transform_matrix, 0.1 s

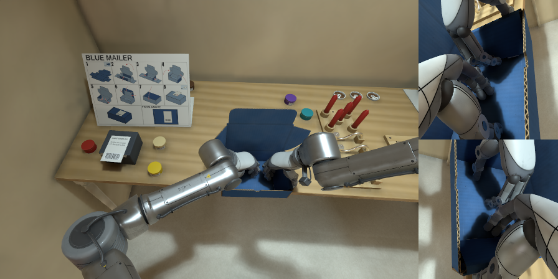R 597 54 44, -14 -24 -96, 53 80 -28, 65, tips 12 10 134, 25 91 135, 6 91 135, -12 91 131. L 614 178 19, -3 -3 -100, -52 85 -2, 48, tips 13 -19 134, 25 -83 135, 7 -84 135, -11 -84 131. Base. Camera 253 273 743, 59 5 -81, 7 -100 -1
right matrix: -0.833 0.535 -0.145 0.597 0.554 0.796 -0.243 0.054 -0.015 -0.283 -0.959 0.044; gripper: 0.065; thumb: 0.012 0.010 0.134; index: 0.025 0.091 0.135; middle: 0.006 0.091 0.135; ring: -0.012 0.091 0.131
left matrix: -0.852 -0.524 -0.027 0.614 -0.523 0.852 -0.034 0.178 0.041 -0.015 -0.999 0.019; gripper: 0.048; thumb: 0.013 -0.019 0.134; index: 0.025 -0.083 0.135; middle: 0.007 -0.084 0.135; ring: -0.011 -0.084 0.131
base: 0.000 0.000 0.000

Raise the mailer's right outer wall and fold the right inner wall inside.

right matrix: -0.748 0.641 -0.175 0.602 0.663 0.706 -0.248 0.053 -0.035 -0.301 -0.953 0.040; gripper: 0.051; thumb: 0.013 0.015 0.134; ring: -0.012 0.091 0.132
left matrix: -0.853 -0.521 -0.030 0.614 -0.520 0.853 -0.047 0.178 0.050 -0.024 -0.998 0.005; gripper: 0.044; thumb: 0.014 -0.024 0.134; index: 0.025 -0.082 0.135; middle: 0.008 -0.084 0.136; ring: -0.011 -0.083 0.131
base: 0.000 0.000 0.001
